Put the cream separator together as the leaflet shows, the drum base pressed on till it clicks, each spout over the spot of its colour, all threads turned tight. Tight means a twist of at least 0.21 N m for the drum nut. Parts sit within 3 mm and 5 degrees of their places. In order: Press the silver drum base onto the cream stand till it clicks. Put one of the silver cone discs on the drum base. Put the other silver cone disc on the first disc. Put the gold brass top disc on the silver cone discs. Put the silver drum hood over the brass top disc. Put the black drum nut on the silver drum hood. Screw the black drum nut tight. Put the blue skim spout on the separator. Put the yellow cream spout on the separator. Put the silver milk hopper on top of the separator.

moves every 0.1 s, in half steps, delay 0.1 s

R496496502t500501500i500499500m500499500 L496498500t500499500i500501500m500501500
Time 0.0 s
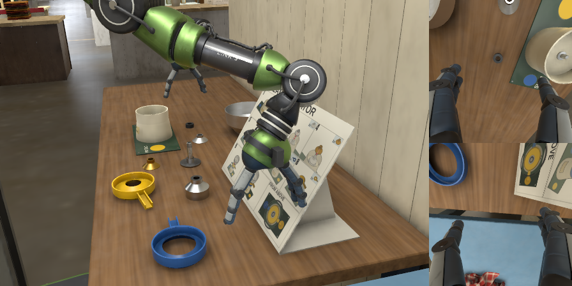C522 R518598413500600500592500540126t500425646i512574647m488574647e458507444 L467598619500600500408500460126t500575645i512426647m488426647e408512594

R494496504t500509500i500491500m500491500 L496500502500506496500t500491500i500509500m500509500
R490496506500498500500t500512500i500488500m500488500 L498506504498514490500t500488500i500512500m500512500
R484496512500494500500t500511499i500489499m500489499 L496512506496530482500t500489500i500511500m500511500
R480496516500492500500t500510499i500490499m500490499 L492514508496544474500t500489500i500511500m500511500
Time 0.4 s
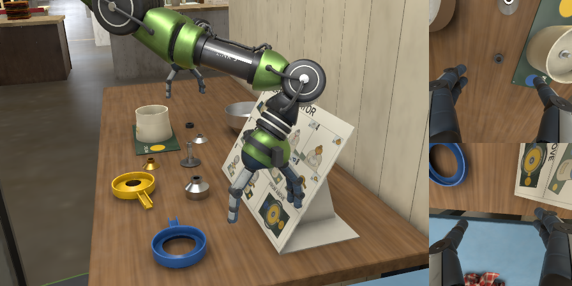C522 R518598413500600500592500540111t500435646i512563647m488563647e458508444 L467599619503600499407502465112t500565646i512436647m488436647e407513593

R472496528500486500500t500511500i500489500m500489500 L482512508498562468500t500489500i500511500m500511500
R462496540500480500500t500512500i500488500m500488500 L468508508500576464500t500489500i500511500m500511500
R454496560500470498500t500512500i500488500m500488500 L450498506502588466500t500489500i500511500m500511500
R450496576500460498500t500512500i500488500m500488500 L430488502506596472500t500489500i500511500m500511500
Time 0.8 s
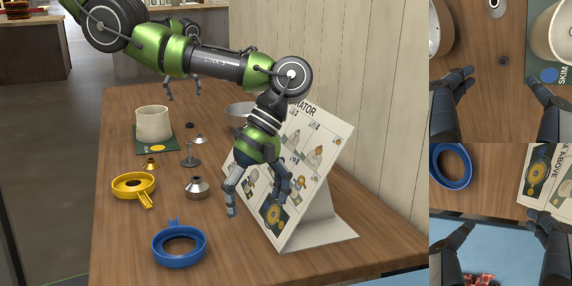C522 R513598418500600500587500548084t500449645i512550647m488550647e450516448 L465601620520598493402520500086t500552646i512449647m488449647e396522589

R446496598500446500500t500512500i500488500m500488500 L410474500510600480500t500489500i500511500m500511500
R441496614500434500500t500512500i500488500m500488500 L392464498516600488500t500489500i500511500m500511500
R433496626498418500500t500512500i500488500m500488500 L376452499520598498500t500497500i500503500m500503500
R423496630498406498500t500504500i500497500m500497500 L364442499524592506500t500485497i500512498m500512498
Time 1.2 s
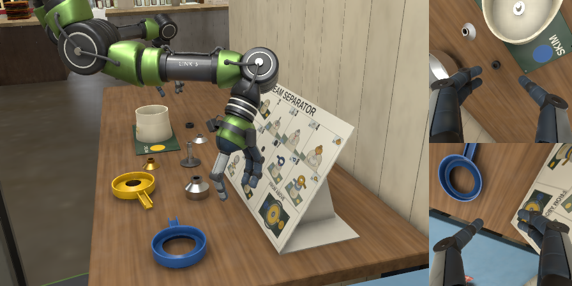C522 R504597435500600500567500574055t500463646i512536647m488536647e434529459 L450596620525596485422529555060t500539646i512462647m488462647e375534581

R405496622498396494500t500515497i500488498m500488498 L360434503526584514500t500497499i500502499m500502499
R390496606496392490500t500503500i500498500m500498500 L362430503526576518500t500485497i500512498m500512498
R370496583494392486500t500514497i500489498m500489498 L374430505524564520500t500503501i500499501m500499501
R356496561492394484500t500497501i500501501m500501501 L390436504522552520500i500499501m500499501
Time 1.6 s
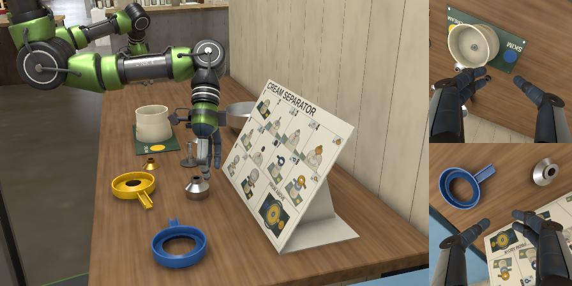C522 R489597455504600499513500599037t500473645i512528646m488528646e407538467 L427585621512599490456514589041t500528644i512470645m488470645e354539571

R348496547494402488500 L414448504518538516500
R350496539496410496500 L438462502514526514500
R364496537498424506500 L462476502508516510500
R386498538498440516500
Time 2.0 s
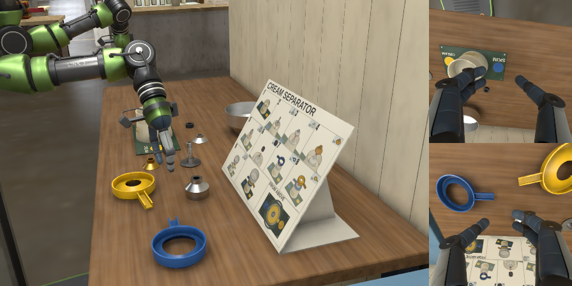C522 R464596463510599499458505591039t500472645i512528647m488528647e371537461 L412577622502600499476501597049t500534645i512468647m488468647e343539564

R414498536500456518500
R438500532500470514500
R462500522500482510500
R480500512
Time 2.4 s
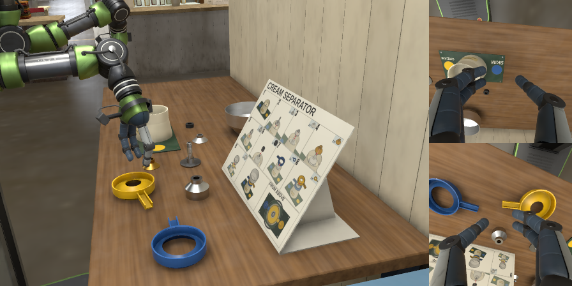C522 R449596469502600500436501577040t500471645i512528647m488528647e357532453 L411576622500600500478500598050t500534645i512468647m488468647e341539564

hold
R496500500502500500500
hold
hold
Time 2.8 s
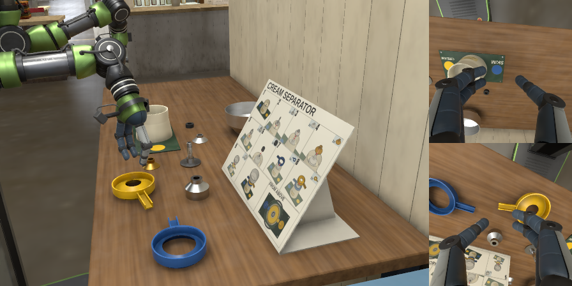C522 R448596470500600500434500575040t500471645i512528647m488528647e356531452 L411576622500600500478500598050t500534645i512468647m488468647e341539564

B501501500
B505505501
B513513502
B523523503
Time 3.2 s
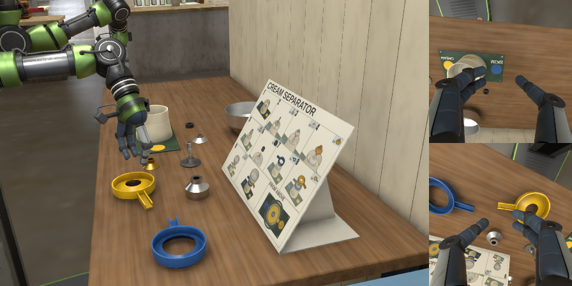C522 R448596472500600500434500575040t500471645i512528647m488528647e357531453 L411575623500600500478500598050t500534645i512468647m488468647e342539565

B531531503
B538537504
B543542505
B546546506
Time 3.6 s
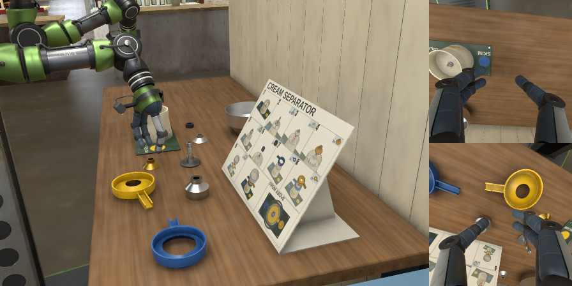C522 R456596491500600500433500574040t500471645i512528647m488528647e364531468 L417576642500600500477500597050t500534645i512468647m488468647e348539580

B546546506
B545545506
B542542506
B538538505
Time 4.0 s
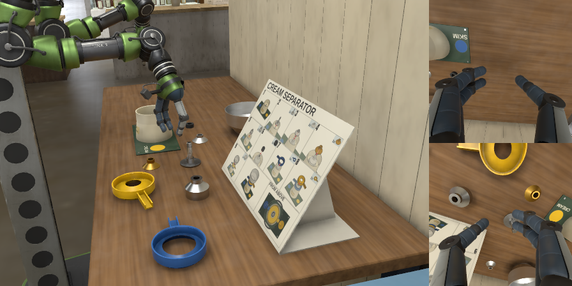C522 R466596519500600500432500573040t500471645i512528647m488528647e374531494 L425576670500600500475500597050t500534645i512468647m488468647e356539606

B531531504
B524523503
B515514502
hold
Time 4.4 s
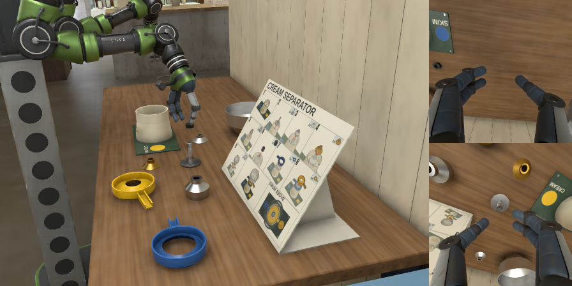C522 R473596537500600500431500572040t500471645i512528647m488528647e381531513 L430576687500600499474501597050t500534645i512468647m488468647e362539624

hold
hold
hold
hold
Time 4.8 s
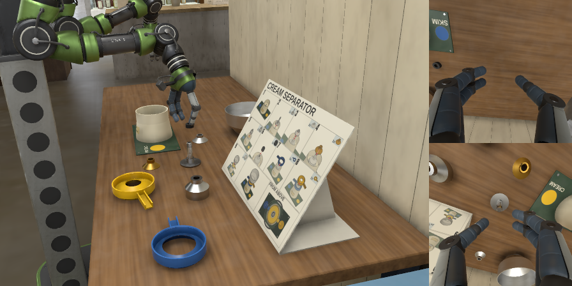C522 R472596536500600500431500572040t500471645i512528647m488528647e382531515 L430575686500600500474500597050t500534645i512468647m488468647e363539626

hold
hold
hold
hold
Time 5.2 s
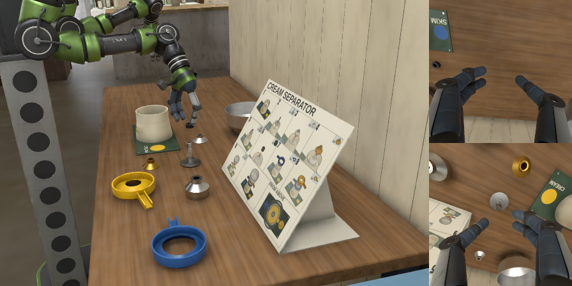C522 R473596537500600500431500572040t500471645i512528647m488528647e382531515 L430576687500600500474500597050t500534645i512468647m488468647e363539626

R498502496
R500514496
R504528498
R506542498
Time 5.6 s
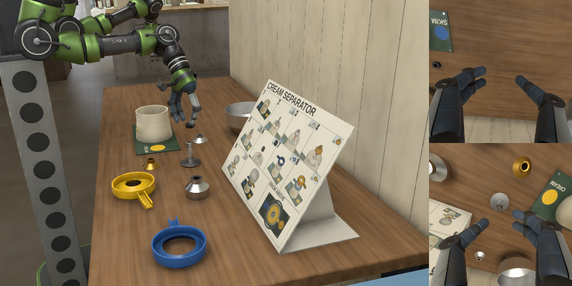C522 R473597537500600500431500572040t500471645i512528647m488528647e382531515 L430576687500600500474500597050t500534645i512468647m488468647e363539626

R506548498
R506542496
R504532496
R504522496
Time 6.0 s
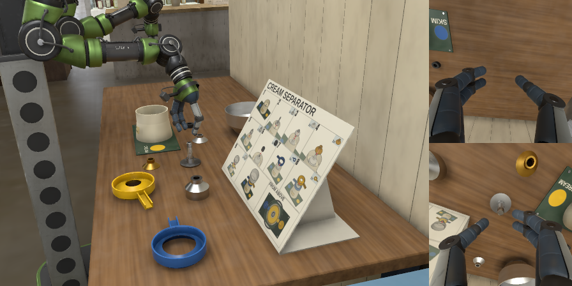C522 R474605537500600500431500572040t500471645i512528647m488528647e384532516 L430576687500600500474500597050t500534645i512468647m488468647e363539626

R502518498
R502512500
R500508500
hold
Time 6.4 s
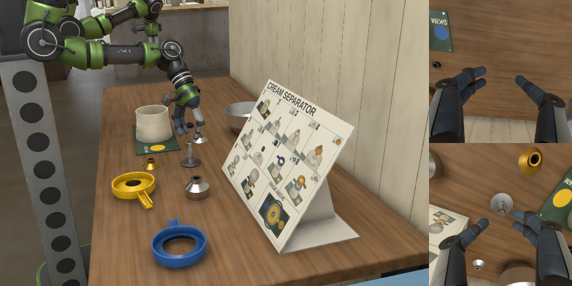C522 R475608536500600500431500572040t500471645i512528647m488528647e385532517 L430576687500600500474500597050t500534645i512468647m488468647e363539626

hold
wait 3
R496498498
hold
hold
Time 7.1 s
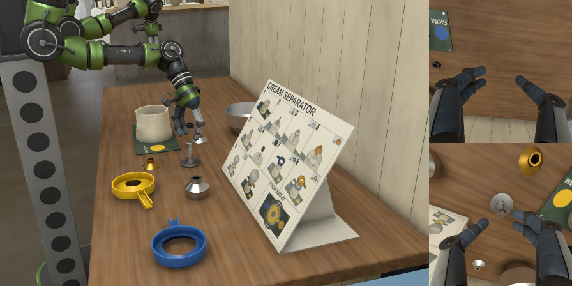C522 R475608536500600500431500572040t500471645i512528647m488528647e385532517 L430576687500600500474500597050t500534645i512468647m488468647e363539626

hold
R498512500
R498524500500498500500
R498540502
R498548502500496500500
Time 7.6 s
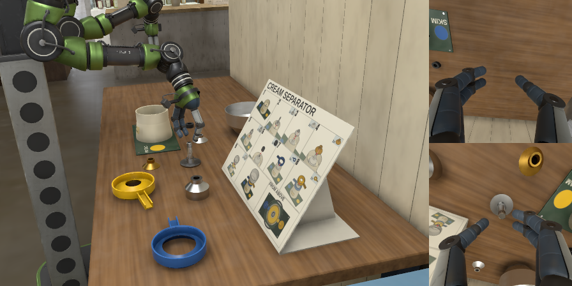C522 R475609536500600500431500572040t500471645i512528647m488528647e385532517 L430576687500600500474500597050t500534645i512468647m488468647e363539626

R498546500500496500500
R498538500t500504500i500496500m500496500
R498522500i500495500m500495500
R498512500t500504500i500495500m500495500
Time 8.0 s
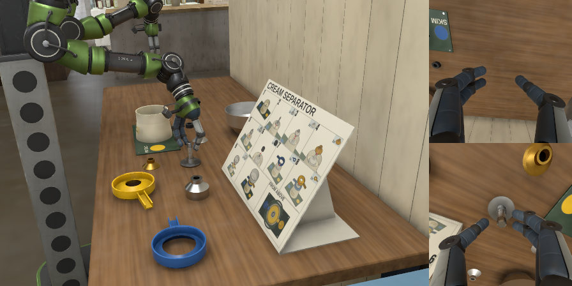C522 R475617537500600500429500571038t500472645i512527647m488527647e387533518 L430576687500600500474500597050t500534645i512468647m488468647e363539626

Rt500504500i500495500m500495500
R498500500500502500500t500504500i500495500m500495500
Rt500504500i500495500m500495500
Rt500504500i500495500m500495500
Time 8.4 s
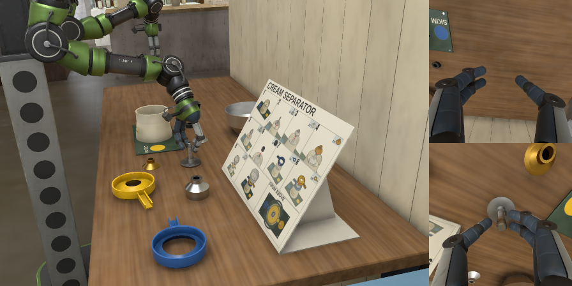C522 R474619537500600500429500571026t500477645i512521647m488521647e387533518 L430576687500600500474500597050t500534645i512468647m488468647e363539626

R500500498500502500500t500504500i500495500m500495500
Rt500504500i500495500m500495500
R498500498500504500500t500504500i500495500m500495500
Rt500504500i500495500m500495500
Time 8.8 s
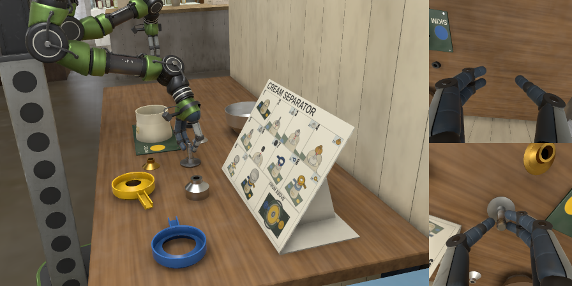C522 R475619537500600500430500572016t500482645i512515647m488515647e388533518 L430576687500600500474500597050t500534645i512468647m488468647e363539626

Rt500504500i500495500m500495500
Rt500504500i500495500m500494500
Rt500499500i500494499m500500499
Rt500507497i500494497m500493497
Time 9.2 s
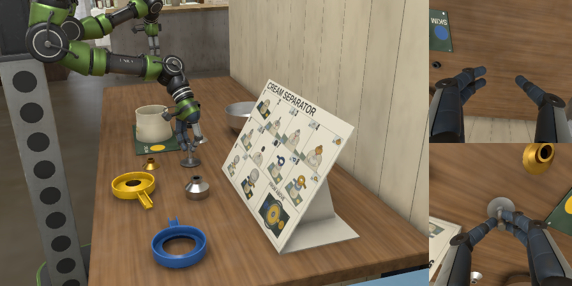C522 R474619537500600500431500573007t500486646i512510647m488511648e388533518 L430576687500600500474500597050t500534645i512468647m488468647e363539626

Rt500515493i500489495m500488494
Rt500516493i500490495m500488495
R500490500t500514494i500491496
R500474500
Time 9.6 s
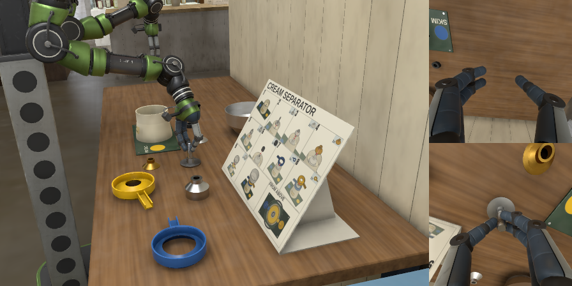C522 R474619536500600500431500573004t500487645i512508646m488510646e388533518 L430576687500600500474500597050t500534645i512468647m488468647e363539626

R496450504500494498500
R492426510500486498500
R483408525500474500500
R470396547500462500500t500515493i500489495m500487495
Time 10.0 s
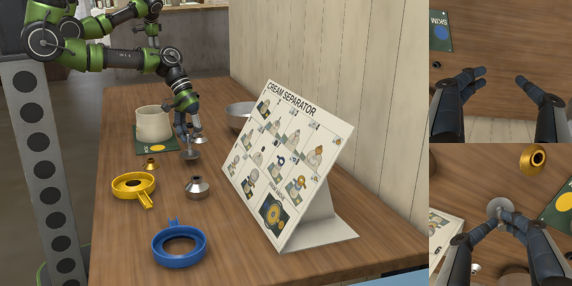C522 R474610538501600500428500569004t500488644i512508646m488510646e385532516 L430576687500600500474500597050t500534645i512468647m488468647e363539626

R455398570500450500500t500517492i500487494m500485494
R440410589500440500500t500519491i500486493m500484493
R433426603502434502500t500518491
R429440613502430502500m500483492
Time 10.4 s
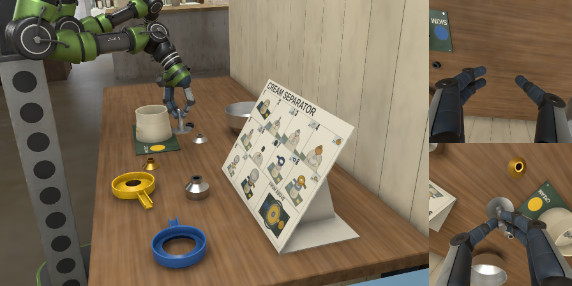C522 R466594550501600499411501545003t500489644i512508646m488510647e384529505 L430576687500600500474500597050t500534645i512468647m488468647e363539626

R425450617502428502500
R422454621500426502500
R422456623500428502500
R422458623502432502500
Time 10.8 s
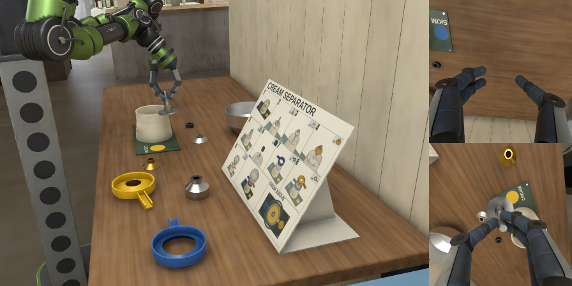C522 R454585569501600499400501505003t500489644i512508646m488510647e397529493 L430576687500600500474500597050t500534645i512468647m488468647e363539626

R427466617502440502500
R431480605502450502500
R444502585502462502500
R459526562502472502500
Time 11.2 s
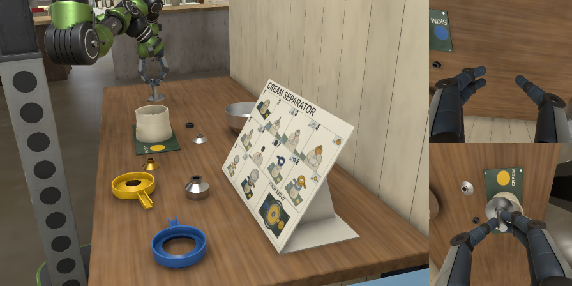C522 R442580588501600499404501471003t500489644i512508646m488510647e411533498 L430576687500600500474500597050t500534645i512468647m488468647e363539626

R474540537502482502500
R487542517500488500500
R494536506
R498528502
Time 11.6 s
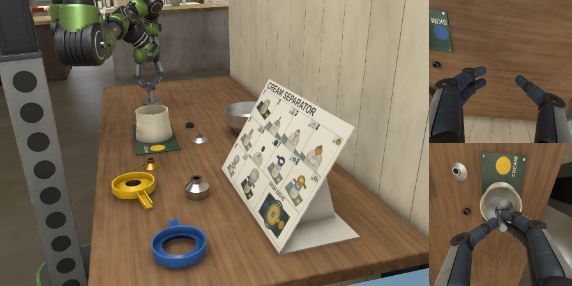C522 R438585595500600500408500461003t500489644i512508646m488510647e415535502 L430576687500600500474500597050t500534645i512468647m488468647e363539626

R498518500
R498508500502500500500
hold
R498500498
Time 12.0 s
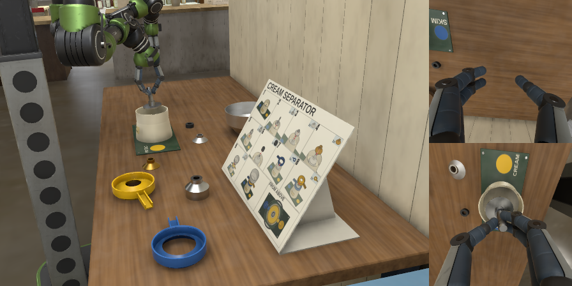C522 R438589595500600500408500460003t500489644i512508646m488510647e415535502 L430576687500600500474500597050t500534645i512468647m488468647e363539626

hold
hold
R498500500498500504500
R500504504494500508500
R500508506490500510500
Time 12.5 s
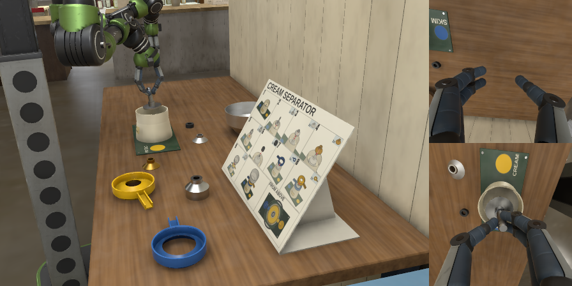C522 R438590595499600500408499460003t500489644i512508646m488510647e415535502 L430576687500600500474500597050t500534645i512468647m488468647e363539626

R500510506492500508500
R498512502
R498512500498500502500
R498514498
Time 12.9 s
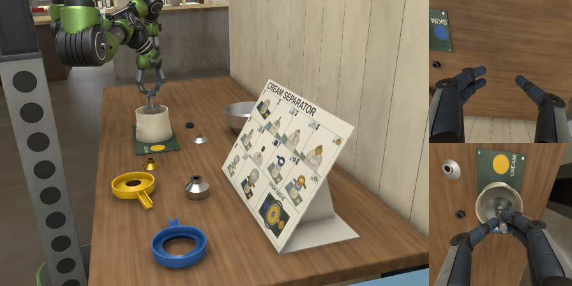C522 R438592596495600495409493460003t500489644i512508646m488510647e414536506 L430576687500600500474500597050t500534645i512468647m488468647e363539626

R498512500
R498512500t500517492m500482491
R498512500
R498514498
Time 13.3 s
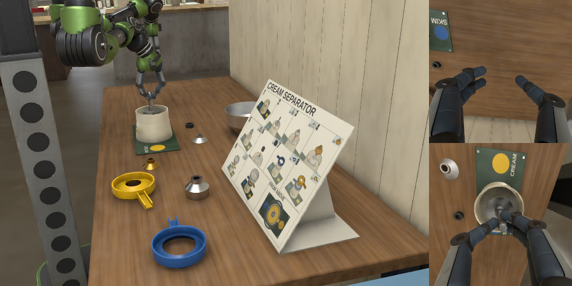C522 R438594596495600495409493460003t500489644i512508646m488510647e414536506 L430576687500600500474500597050t500534645i512468647m488468647e363539626

R498514498
R498514498
R498512498
R498512498
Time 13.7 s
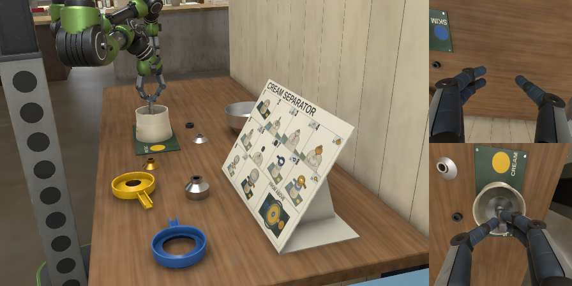C522 R438597596495600495409493460003t500489644i512508646m488510647e414536506 L430576687500600500474500597050t500534645i512468647m488468647e363539626

R500512500
R500514500
R500514500
R498514498
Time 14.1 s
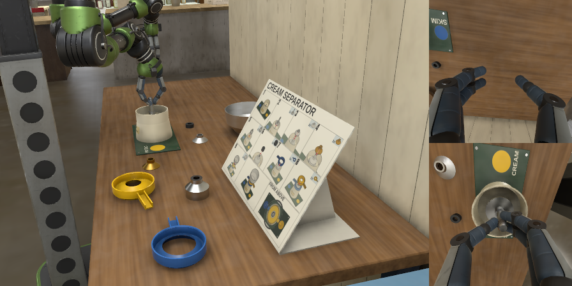C522 R438599596495600495409493460003t500489644i512508646m488510646e414536507 L430576687500600500474500597050t500534645i512468647m488468647e363539626

R498512498
R498514498
R498516498
R498520498
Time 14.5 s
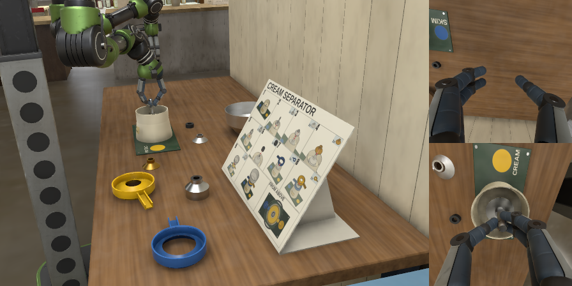C522 R438600596495600495409493460002t500489644i512507646m488509646e414536507 L430576687500600500474500597050t500534645i512468647m488468647e363539626

R496522498
R496522498m500484493
R496520498
hold
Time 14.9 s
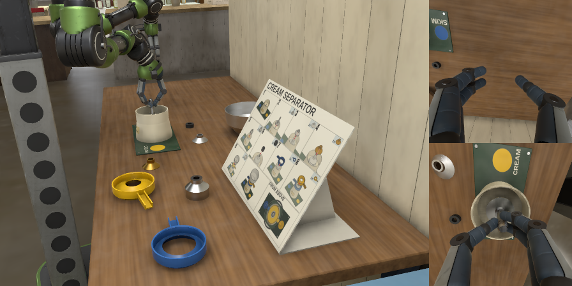C522 R438601596495600495408494460002t500489643i512507645m488509646e414536507 L430576687500600500474500597050t500534645i512468647m488468647e363539626

hold
R496512498
R496506498
R496500498
R496496498
R496494500
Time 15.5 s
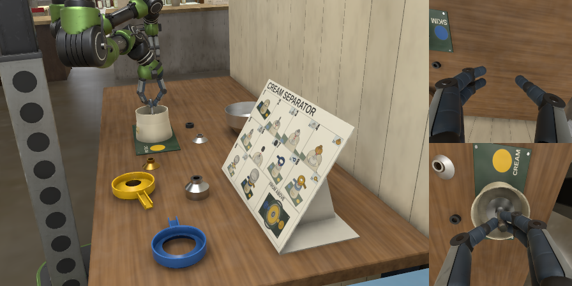C522 R438601596495600495408493460002t500489644i512507645m488510646e414536507 L430576687500600500474500597050t500534645i512468647m488468647e363539626

R496492500
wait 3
R496496500t500514494i500490495m500488495
R496498500t500505498i500496498m500496498
R496498500500498500500t500499500i500501500m500501500
Rt500498500i500502500m500502500
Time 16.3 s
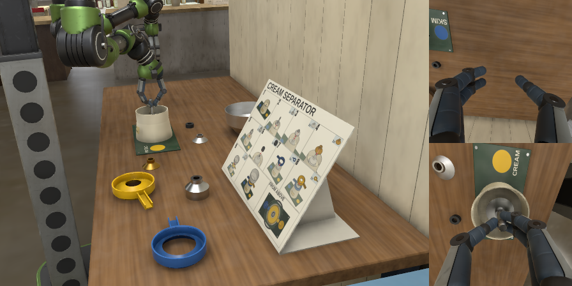C522 R438601596495600495408493460003t500488644i512508646m488510646e414536507 L430576687500600500474500597050t500534645i512468647m488468647e363539626

Rt500497500i500503500m500503500
Rt500496500i500504500m500504500
Rt500488501i500515500m500513500
Ri500517500m500511500
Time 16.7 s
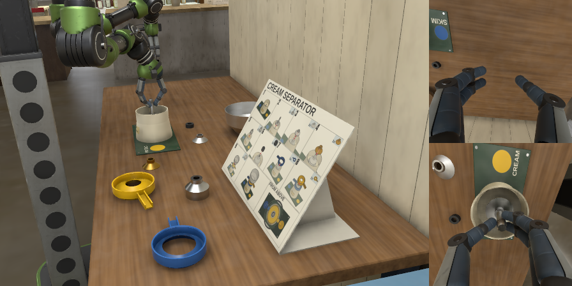C522 R438600596495600495409493459011t500484644i512511646m488513646e414536507 L430576687500600500474500597050t500534645i512468647m488468647e363539626

Rt500494501i500511500
R498492500i500503500
R498478498
R498458498
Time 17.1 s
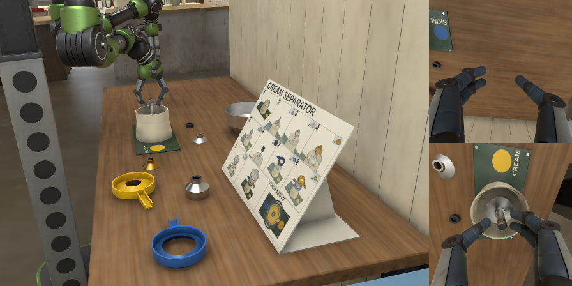C522 R438600596495600495409493459032t500475646i512525646m488523646e414536507 L430576687500600500474500597050t500534645i512468647m488468647e363539626

R500440498500502500500
R508434496500504500500t500497500i500503501m500503500
R520442493500508500500
R541464486500512500500
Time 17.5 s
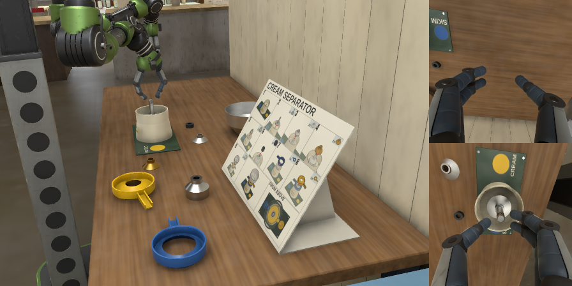C522 R438592596495600495408493460033t500475646i512525646m488524647e414536506 L430576687500600500474500597050t500534645i512468647m488468647e363539626

R561490479500518500500i500501500
R583518472502524500500
R600542467502532500500
R614558463502538500500
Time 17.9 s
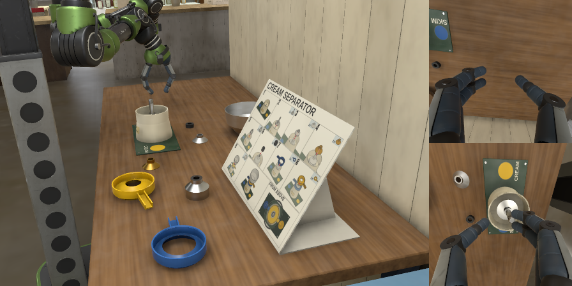C522 R448588593494600496405493469037t500472646i512527647m488527647e410536507 L430576687500600500474500597050t500534645i512468647m488468647e363539626

R620570462502544498500
R618578461502544498500
R606584465502542498500
R585586470500534498500
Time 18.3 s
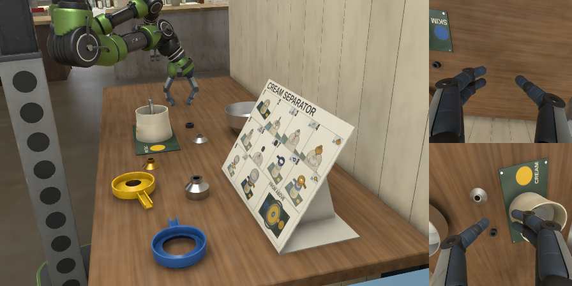C522 R467599587492600499401492492038t500472646i512527647m488527647e407537514 L430576687500600500474500597050t500534645i512468647m488468647e363539626

R561584479500526496500
R537574488500516496500
R516558493
R504540496500504498500
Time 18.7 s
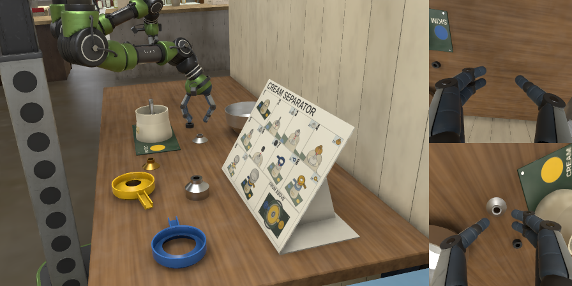C522 R480613583492600501401492509038t500472646i512527647m488527647e410538522 L430576687500600500474500597050t500534645i512468647m488468647e363539626

R500528498
R498520500
hold
hold
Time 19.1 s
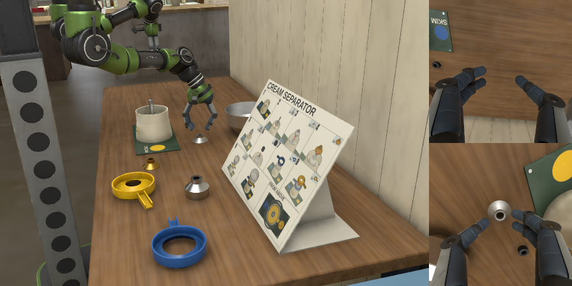C522 R481620583493600501401493511038t500472646i512527647m488527647e411538523 L430576687500600500474500597050t500534645i512468647m488468647e363539626

hold
hold
R498514500
R500528502
R500540504500498500500
